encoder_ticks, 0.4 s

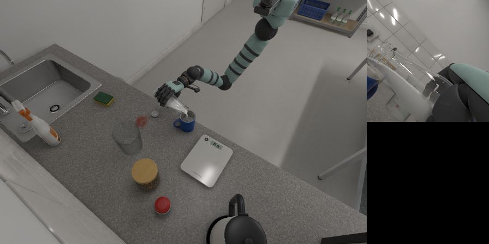R joints 37 22 112 -40 -36 21, 599 -227 1021, 79 -14 -60, 61 2 79, 39, tips 19 12 123, 23 71 124, 5 61 129, -13 68 121, -35 78 109. Torso joints 163. Base. Camera 1064 196 1758, -48 -32 -82, -57 82 1
2472,2297,3320,1590,1637,2282,39,19,12,123,23,71,124,5,61,129,-13,68,121,-35,78,109,163,0,0,2048

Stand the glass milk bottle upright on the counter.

2477,2286,3300,1594,1658,2393,24,19,52,113,23,65,123,5,36,119,-13,64,121,-35,76,109,163,0,0,2048
